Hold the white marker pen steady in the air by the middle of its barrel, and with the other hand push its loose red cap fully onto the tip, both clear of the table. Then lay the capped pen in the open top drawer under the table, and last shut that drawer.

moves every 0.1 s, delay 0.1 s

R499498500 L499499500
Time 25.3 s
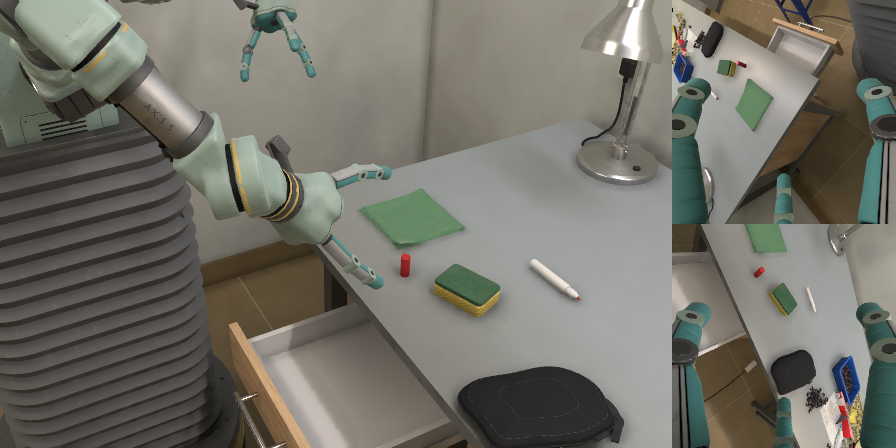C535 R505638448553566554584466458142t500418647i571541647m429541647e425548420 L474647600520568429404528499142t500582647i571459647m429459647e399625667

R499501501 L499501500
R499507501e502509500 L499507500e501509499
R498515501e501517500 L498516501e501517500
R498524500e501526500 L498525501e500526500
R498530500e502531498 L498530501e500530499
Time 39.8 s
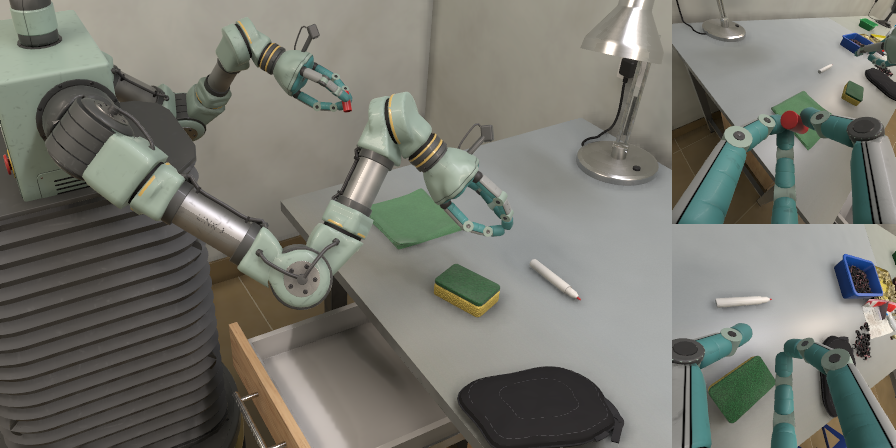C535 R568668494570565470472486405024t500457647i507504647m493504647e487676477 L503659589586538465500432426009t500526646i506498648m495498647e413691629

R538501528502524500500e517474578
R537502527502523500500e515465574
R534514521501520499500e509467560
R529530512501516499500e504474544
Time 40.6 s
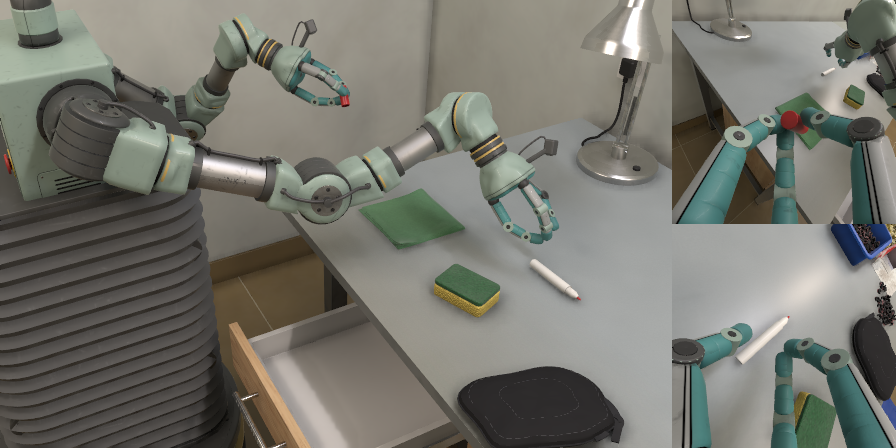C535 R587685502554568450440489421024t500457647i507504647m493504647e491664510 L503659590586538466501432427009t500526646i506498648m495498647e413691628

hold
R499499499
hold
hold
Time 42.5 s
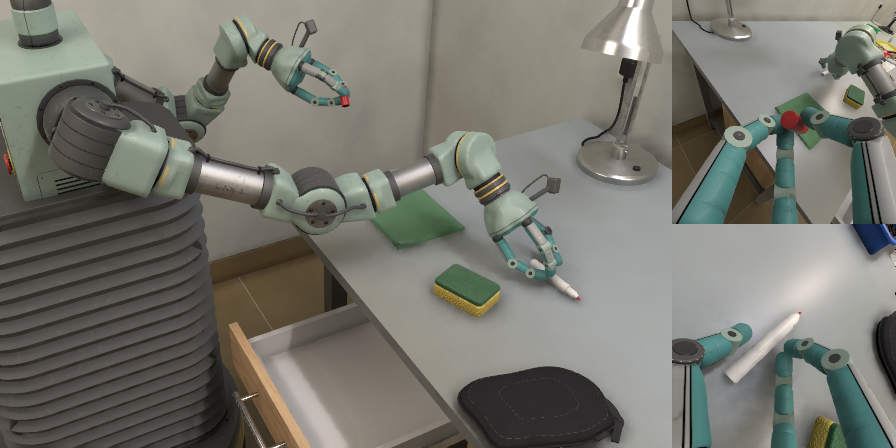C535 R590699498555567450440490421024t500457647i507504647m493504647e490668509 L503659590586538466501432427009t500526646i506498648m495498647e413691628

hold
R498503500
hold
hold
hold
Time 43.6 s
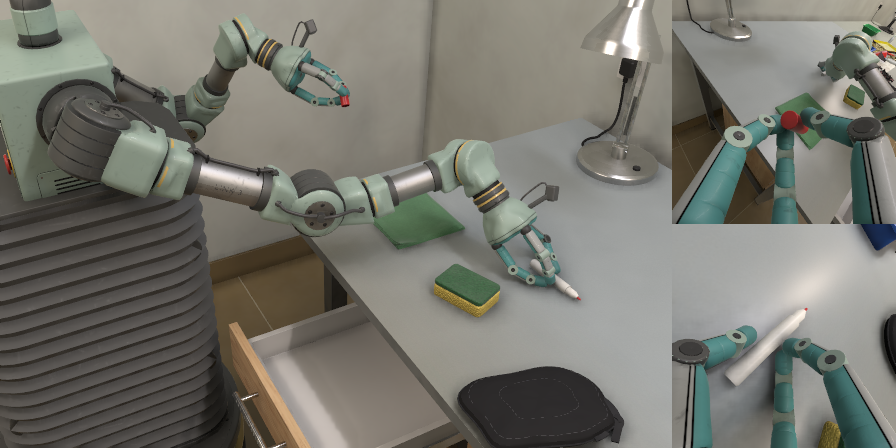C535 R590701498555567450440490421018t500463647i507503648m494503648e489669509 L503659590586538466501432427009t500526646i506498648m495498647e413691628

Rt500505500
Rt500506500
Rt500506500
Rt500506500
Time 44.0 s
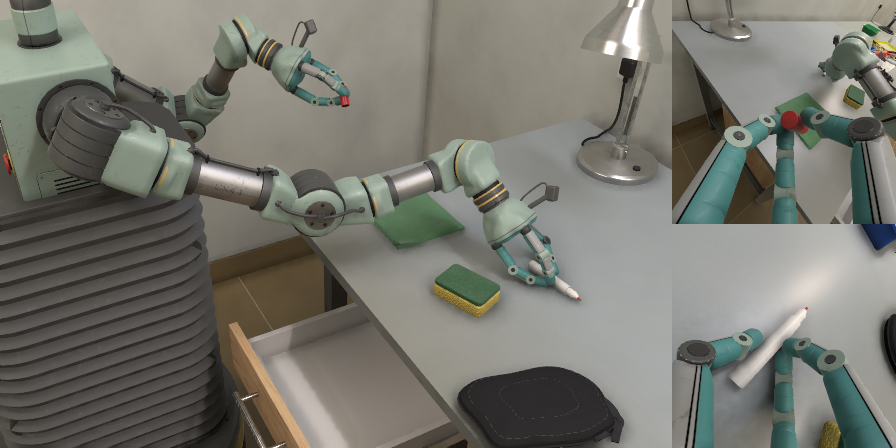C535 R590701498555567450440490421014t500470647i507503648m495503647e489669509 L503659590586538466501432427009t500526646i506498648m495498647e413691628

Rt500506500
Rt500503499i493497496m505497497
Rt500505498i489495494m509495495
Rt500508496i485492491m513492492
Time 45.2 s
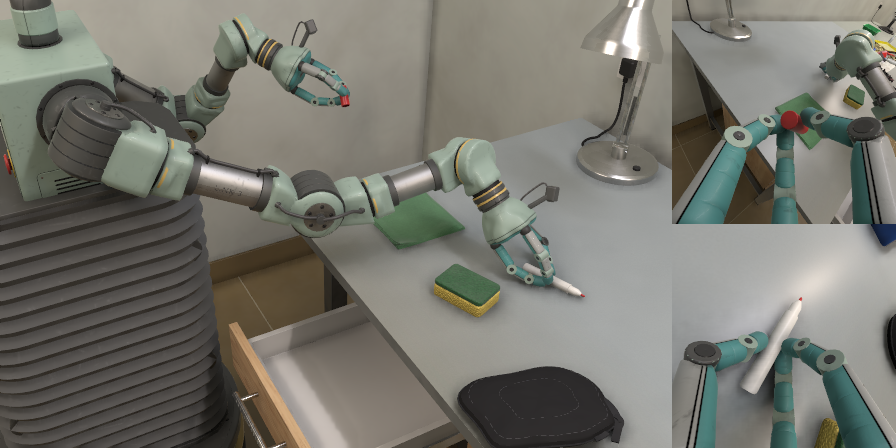C535 R588702498552572455442491419010t500474646i507502648m495502647e489670508 L503659590586538466501432427009t500526646i506498648m495498647e413691628

R481500501513495514500t500506498i487494492m511494493
R481500501513495515500t500507498i486494492m512494493
R481500501513495515500t500508497i485494491m512493492
R482500500513495515500
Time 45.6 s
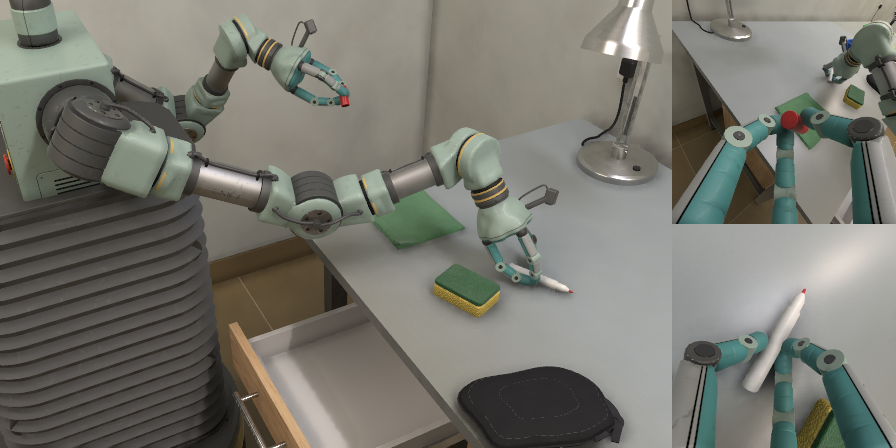C535 R582702499542586470448495415009t500474646i507501648m496502647e489669509 L503659590586538466501432427009t500526646i506498648m495498647e413691628

R484501500511495513500
R487501500509496511500
R490501501506498507500
R494501501503499504500
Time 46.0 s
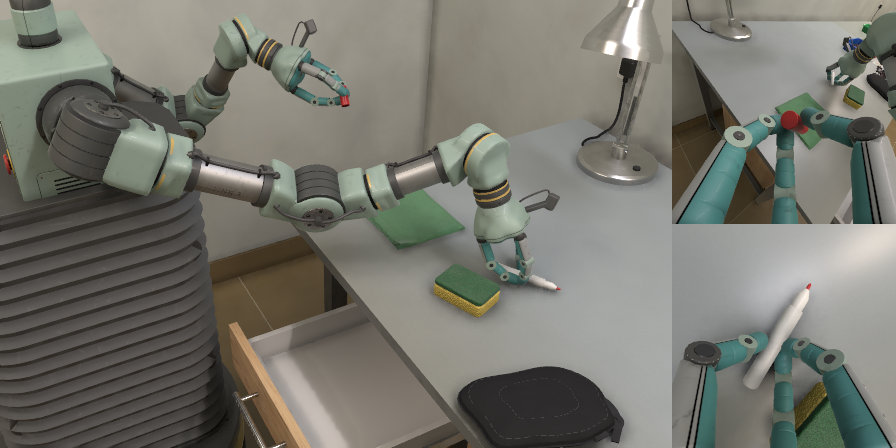C535 R577702499532593482453499412009t500474646i506501647m496501647e491666509 L503659590586538466501432427009t500526646i506498648m495498647e413691628

hold
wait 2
Rt500515494i477489484m520489485
Rt500524488i468484472m530484473
Rt500527486i465482467m533482468
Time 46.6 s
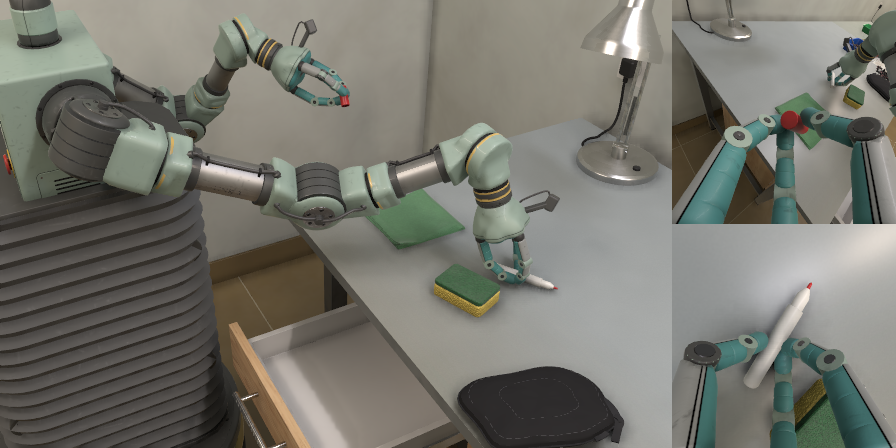C535 R577702499531594483453499412008t500474646i506501647m496501646e491666509 L503659590586538466501432427009t500526646i506498648m495498647e413691628

R498501500i465482467
hold
hold
hold
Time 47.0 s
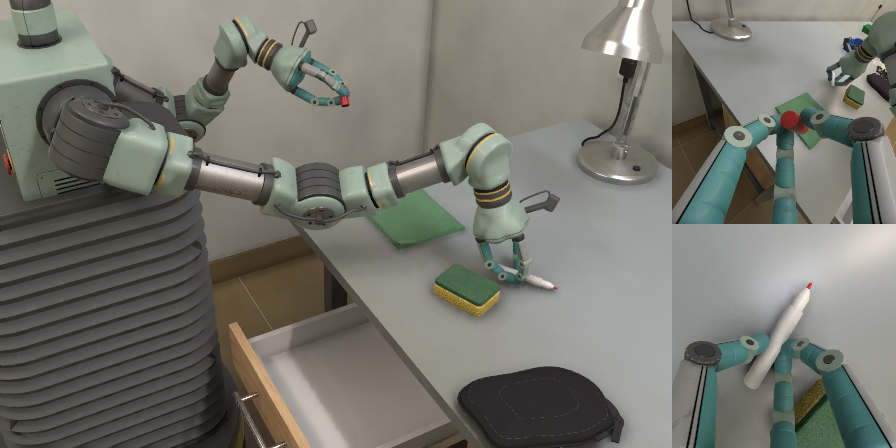C535 R577702499531594483453499412007t500475645i506501647m496501646e491666509 L503659590586538466501432427009t500526646i506498648m495498647e413691628

Re502499492
Re502500488
R498497500
R498484500
R497468501500499500500 L499499499
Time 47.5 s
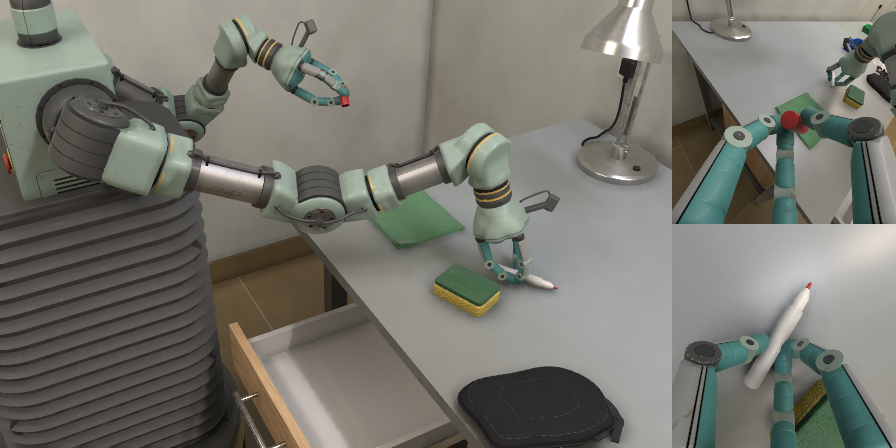C535 R577702499530594483453499412007t500476645i506501647m496501646e491666506 L503659590586538466501432427009t500526646i506498648m495498647e413691628

R494454505500496498500t500522490i468484473m529484474
R488454509501492495500t500518493i473487479m525487480 L498499499
R481467514501486492500
R476483518501482489500t500519492i472486478m526486479 L499500499
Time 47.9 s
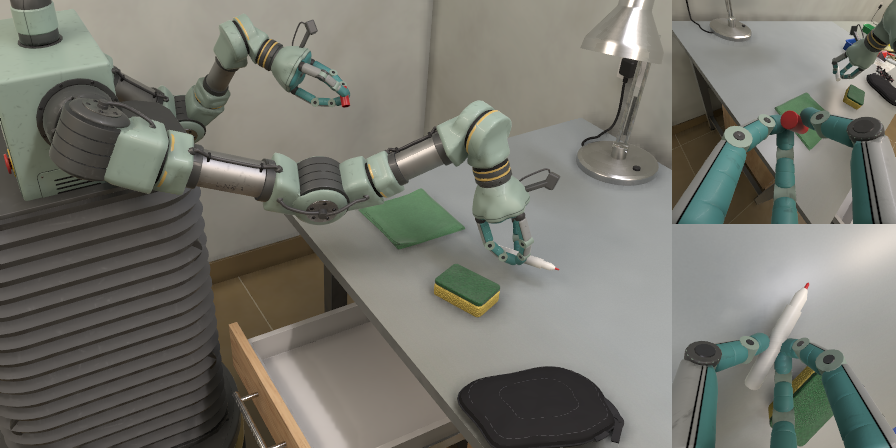C535 R575688501534593485458501409007t500475645i506501647m496501646e490665512 L503659590586538466501432427009t500526646i506498648m495498647e413691628

R474495520501480488500t500522490i469485474m529484475e476541511
R474498521501480488500t500524488i466483470m531483471e475540507 L499500499
R474498521502480488500t500526486i465482467m533482468e476536504
R474498522502479488500 L499499499
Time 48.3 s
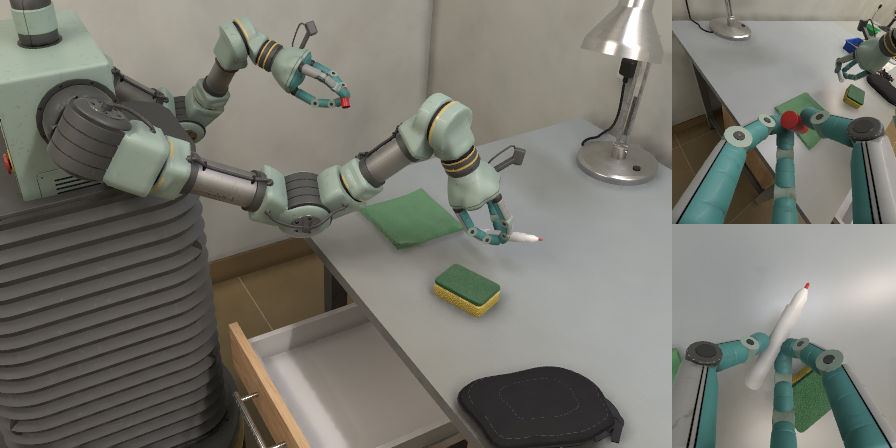C535 R568686507548588495478506403007t500475646i506501647m496501646e484676515 L503659590586538466501432427009t500526646i506498648m495498647e413692628

R474498521502479488500 L499500499
R474499521501479488500t500525487
R475498520502479488500
R475499520502479488500e477526494 L499500499
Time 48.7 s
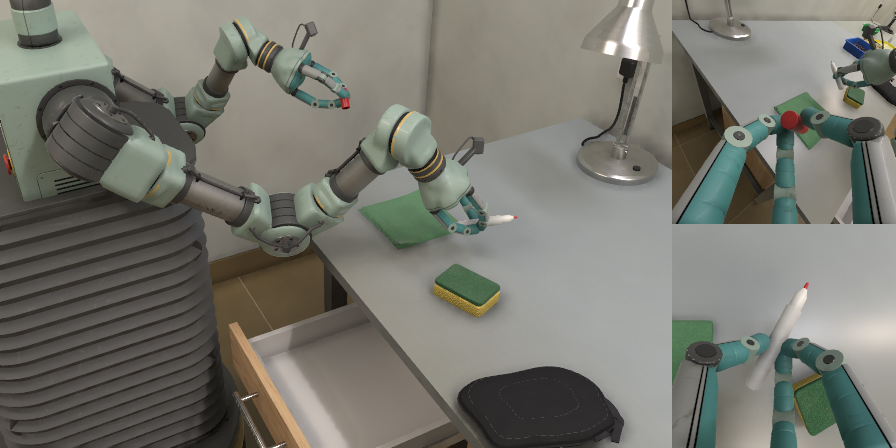C535 R559685516561579512507510401007t500476645i506501647m496501646e473689517 L503659589586538466501432427009t500526646i506498648m495498647e413692627

R475498520502479488500e478525490
R475499521502479488500i465483468m532482469e479525482 L499500499501501501500
R475498521502479488500t500523489i467483470m531483471e480524480 L499499499
R475499520502479488500t500525487i465482467m532482468 L500499499
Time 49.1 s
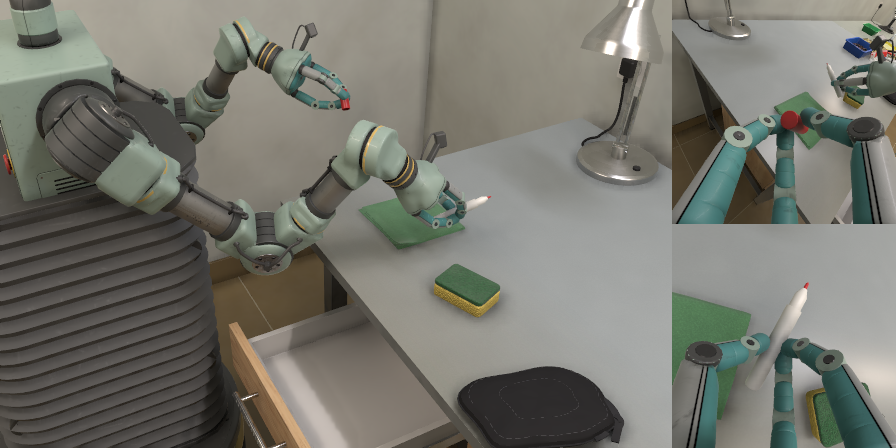C535 R551685524566569530533509406007t500476645i506501647m496502646e465698512 L503660589586539466501432427009t500526646i506498648m495498647e413692628

R475498520502479488500i465482468m532482469 L500500499
R475498521502479488500t500519492i471486477m526485478
R476498521502479488500t500517493i473487479m525486480 L499500499
R476499521502479488500
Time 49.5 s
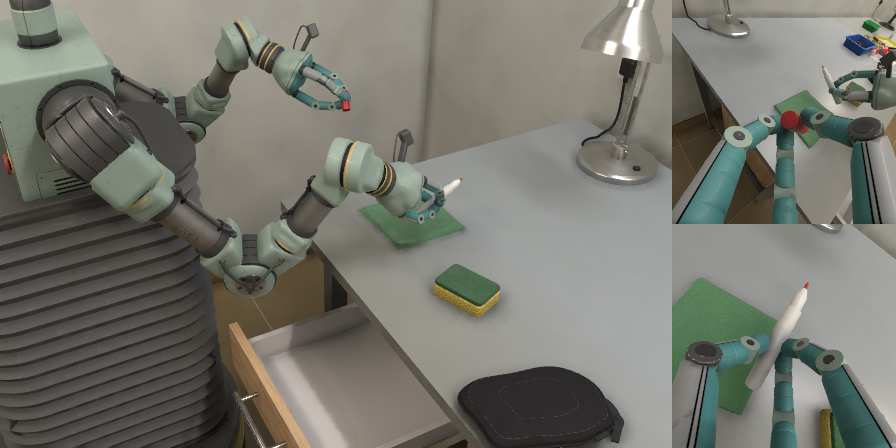C535 R543685531566560545553505416007t500476645i506501647m496502646e460703508 L503660589585539466501433426009t500526646i506498648m495498647e413692628

R476499520502479487500t500518492 L499500499
R476499520502479487500 L499500499
R476498520502479487500
R476498520502479488500 L499500499
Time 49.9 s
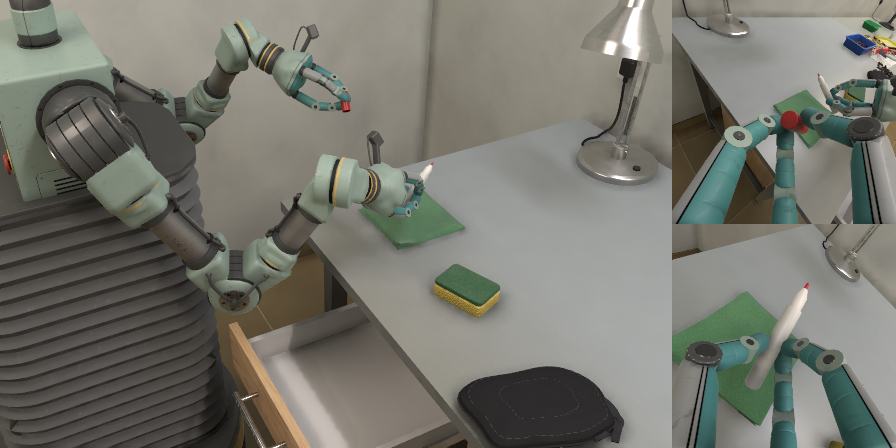C535 R535685539561549562573497432007t500475646i506501647m496501647e453708503 L503661589585539466501433426009t500526646i506498648m495498647e413692627

R477498521502479488500
R477499521502479488500e490505496 L499499499
R477498521502479488500e491504498 L499499499
R476498521502479488500 L499499499
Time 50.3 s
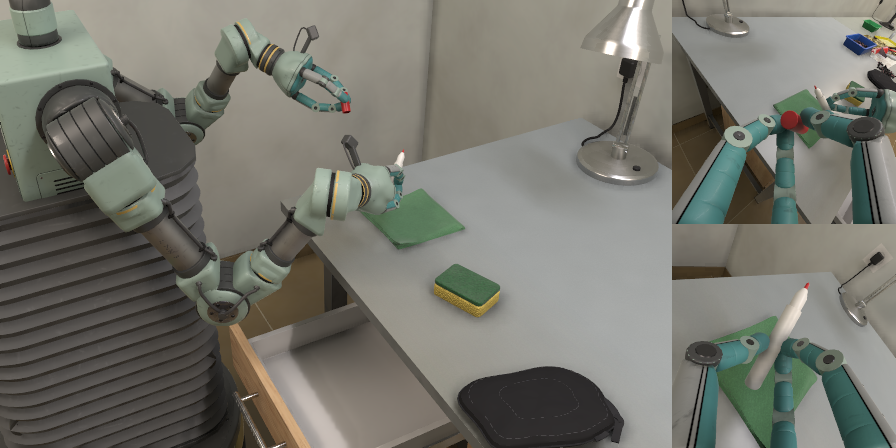C535 R526684547548538579587485454007t500475646i506501647m496501647e448711500 L503661588585539466501433426009t500526646i506498648m495498647e413692627

R476498521502479488500 L499500499
R477499521502479488500
R477499521502480488500e499501500
R479496521502481488500e502499503 L499499499500501501500
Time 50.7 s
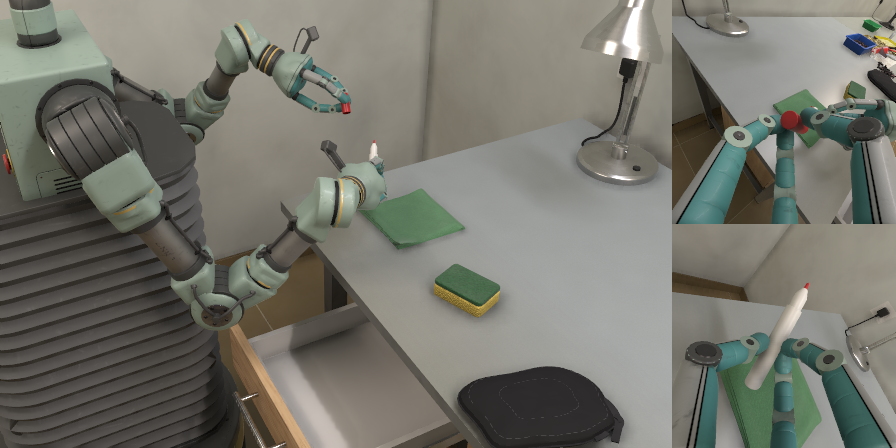C535 R519684554534532589593474474007t500475646i506501647m496501647e447712498 L503661588585539466501432426009t500526646i506498648m495498647e413692627

R482490523501486491500e505497508 L499499499
R487485522501491494500e509495509
R492487515e507496508
R495492507500498499500e504497505 L499499500
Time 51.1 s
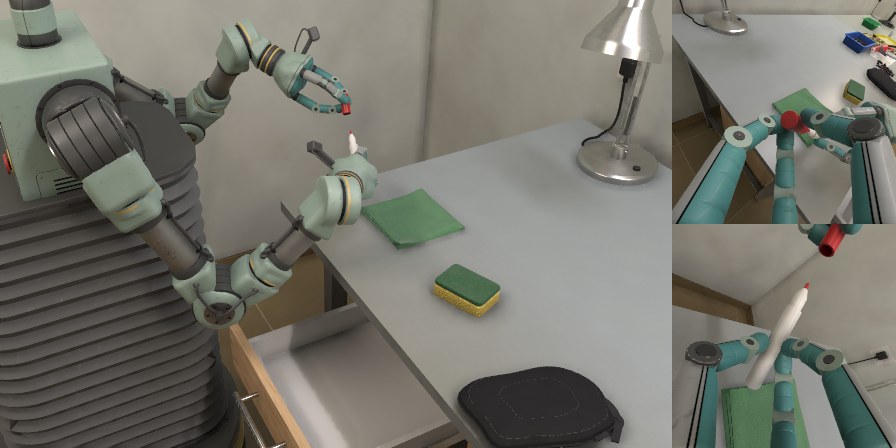C535 R512681563520527594592463491007t500475646i506501647m496501647e448711500 L504662588585540465501433426009t500526646i506498648m495498647e413692627

hold
R499498500
hold
hold
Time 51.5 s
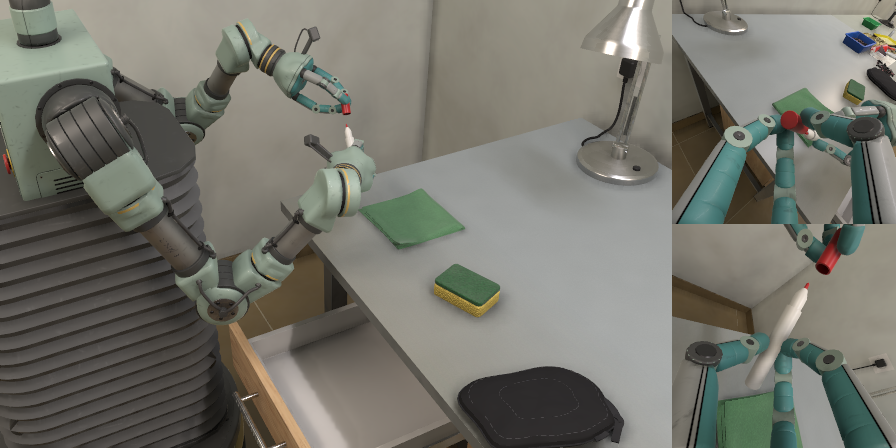C535 R512680564519527594592463492007t500475646i506501647m496501647e448711501 L504662588585540465501433426009t500526646i506498648m495498647e413692627

hold
R500499500
L500499500
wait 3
L497500496502499499500e501505491
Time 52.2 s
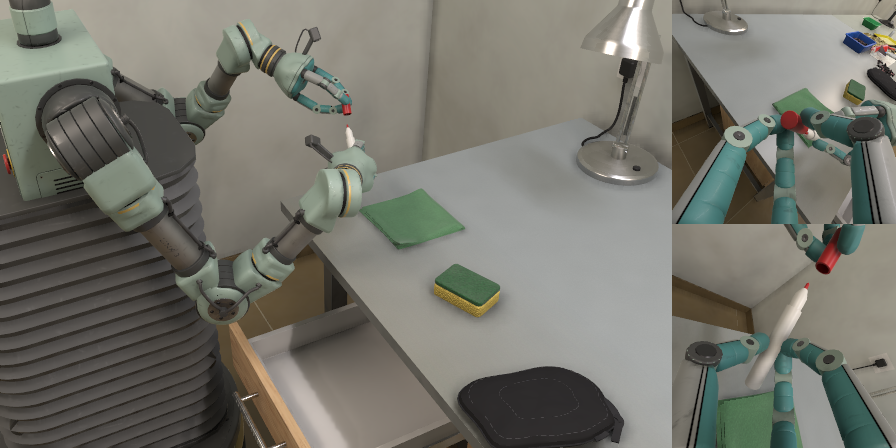C535 R512680564519527594592463492007t500475646i506501647m496501647e448711501 L504662588585540465501432426009t500526646i506498648m495498647e413692627

L496501493504498498500e502509484
L496502491505497497500e502512477
L496502491506496497500e502511477
L496502491506496498500e501511476
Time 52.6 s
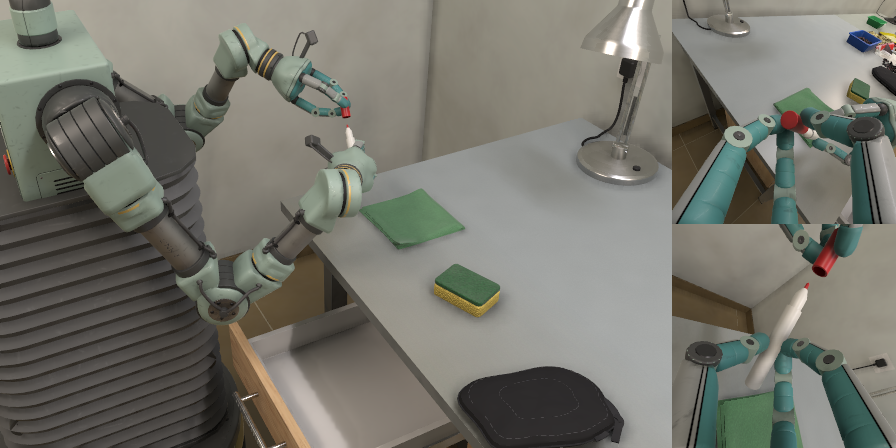C535 R512680564519527594592463492007t500475646i506501647m496501647e449711501 L503663586587539470502436423009t500526646i506498648m495498647e414695620

L495502492505497498500e501509477
L496501494503498499500
hold
R499499500
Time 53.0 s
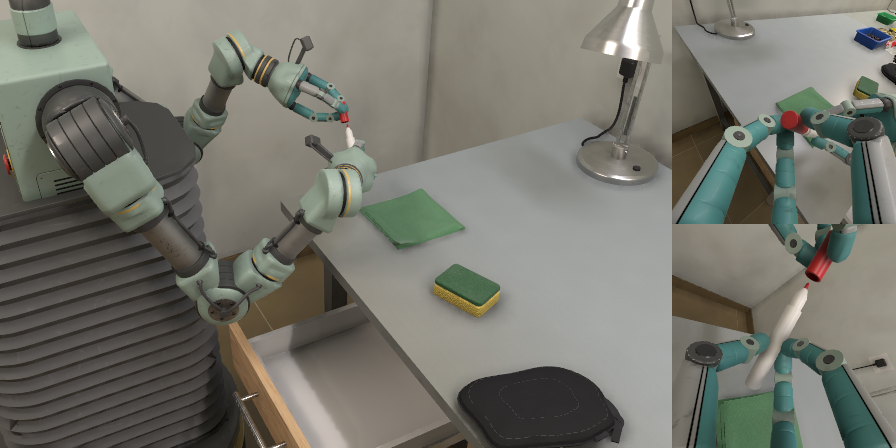C535 R512680564519527594592463492007t500475646i506501647m496501647e449711501 L502664583588539474503440420009t500526646i506498648m495498647e414698614

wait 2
L500500501499500499500e498502496
L501501503497501499500e497505492
L501503504496501500500e496507489
L501504503495501500500e497507488
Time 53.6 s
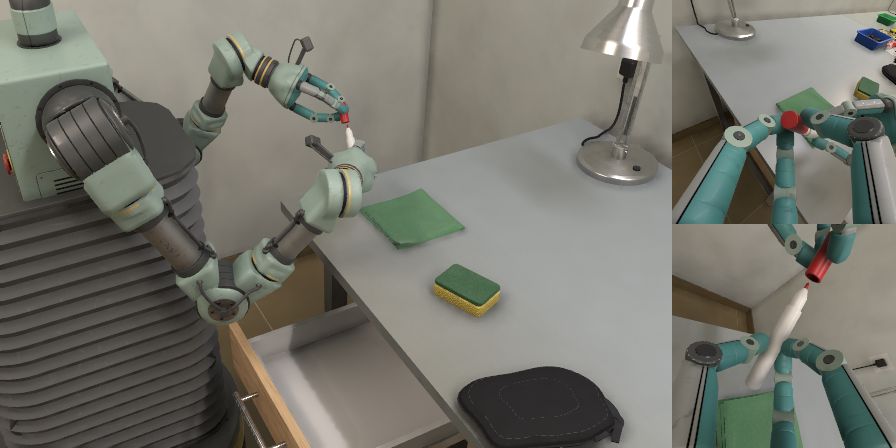C535 R512680564519527594592463492007t500475646i506501647m496501647e448711501 L503664584588538473503438421009t500526646i506498648m495498647e413699612

L502505500e497507485
L502507496e497508481
L502508492e497507482
L502509491
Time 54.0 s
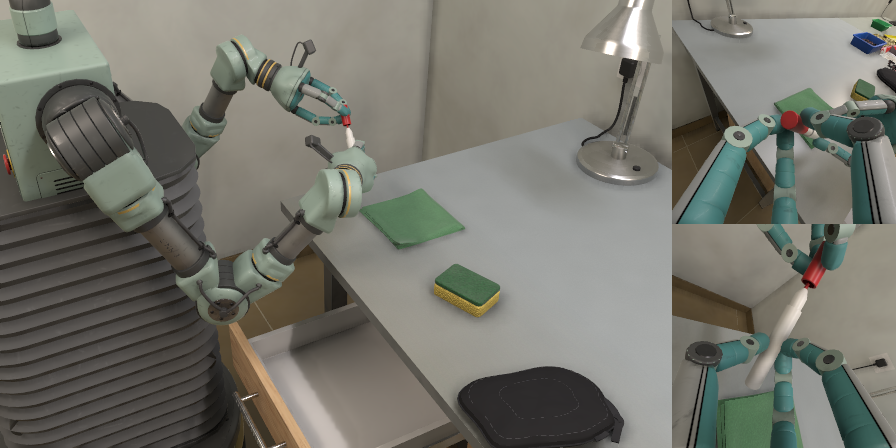C535 R512680564519527594592463492007t500475646i506501647m496501647e448711501 L503666584588538471502436424009t500526646i506498648m495498647e412701608

L502509491
L501508492e496503500
L500505494
hold
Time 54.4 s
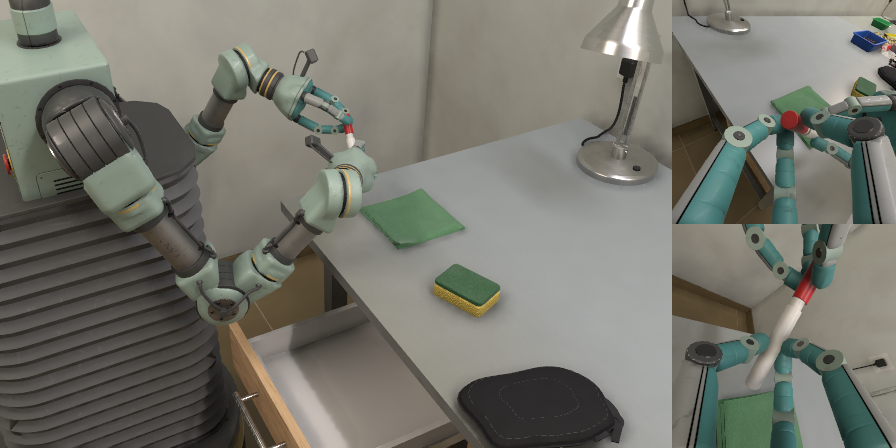C535 R512680564519527594592463492007t500475646i506501647m496501647e449711501 L505670580588538471502436424009t500526646i506498648m495498647e411703605

L499500499
hold
hold
Lt500505500i502497500m498497500
